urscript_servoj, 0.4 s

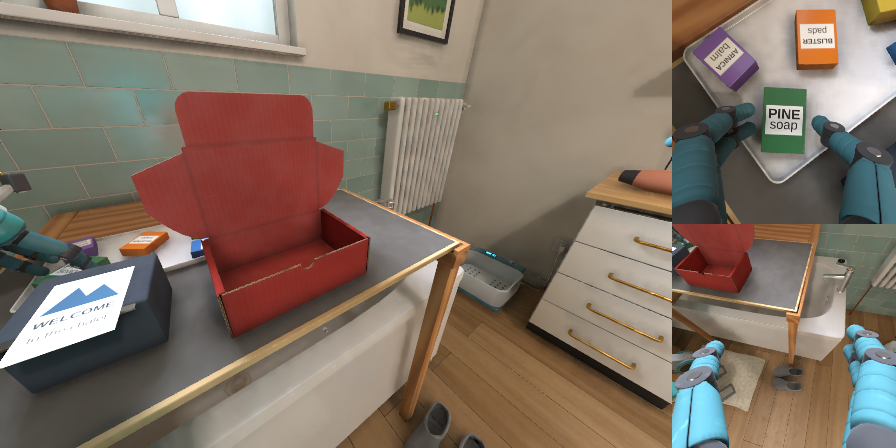R joints 22 62 19 94 100 -84 44, 482 -398 235, 45 63 -63, 81 -58 0, 126, tips 0 -75 146, 12 74 147, -12 74 147. L joints 11 67 -3 104 58 -65 109, 465 471 51, 46 0 -89, 0 -100 0, 60, tips 0 39 145, 12 -38 146, -12 -38 146. Torso joints 470. Base. Head 4 27. Camera 199 6 279, 89 6 -46, 7 -100 0
servoj([0.3764, 1.0775, 0.3339, 1.6481, 1.7413, -1.4596, 0.7681]) # right
rq_move(0) # right
set_thumb([0.000, -0.075, 0.146]) # right
set_index([0.012, 0.074, 0.147]) # right
set_middle([-0.012, 0.074, 0.147]) # right
servoj([0.1906, 1.1664, -0.0588, 1.8165, 1.0042, -1.1374, 1.9076]) # left
rq_move(133) # left
set_thumb([0.000, 0.039, 0.145]) # left
set_index([0.012, -0.038, 0.146]) # left
set_middle([-0.012, -0.038, 0.146]) # left
set_torso([0.470])
set_base([0.000, 0.000, 0.0000])
set_head([0.0678, 0.4762])

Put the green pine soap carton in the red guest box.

servoj([0.1901, 1.1470, -0.0737, 1.7994, 0.9835, -1.1179, 1.9001]) # left
rq_move(128) # left
set_thumb([0.000, 0.038, 0.146]) # left
set_index([0.012, -0.038, 0.147]) # left
set_middle([-0.012, -0.038, 0.147]) # left
set_base([0.000, 0.000, 0.0002])
